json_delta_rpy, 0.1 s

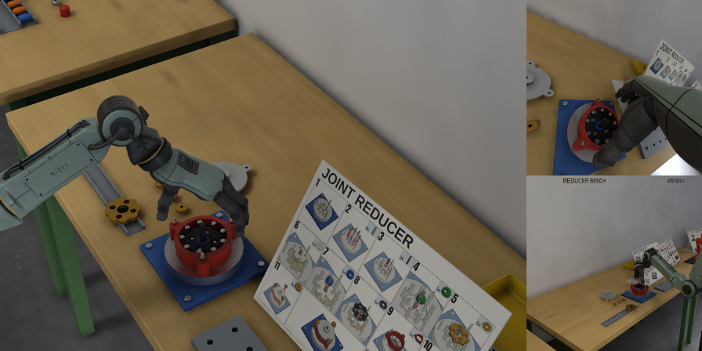R 579 256 939, 0 0 -100, 100 7 -1, 115, tips 20 -17 146, 27 129 147, 5 130 148, -16 130 143. Base. Camera 845 -795 1975, -11 75 -66, 99 14 0

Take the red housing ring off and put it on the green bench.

{"arm": {"position": {"x": 0.9, "y": 0.2, "z": -7.0}}}
